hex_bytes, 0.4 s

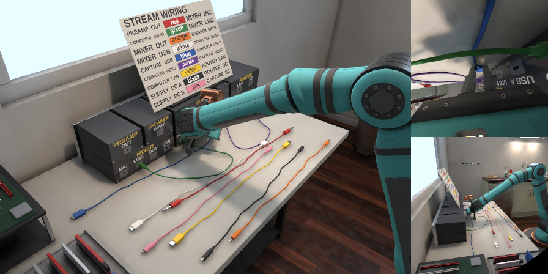R 25 659 1007, 28 65 71, -93 0 37, 17. Camera 677, 0 56 83, 100 0 0

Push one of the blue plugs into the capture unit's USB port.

5A166A7B566591E68BFFF
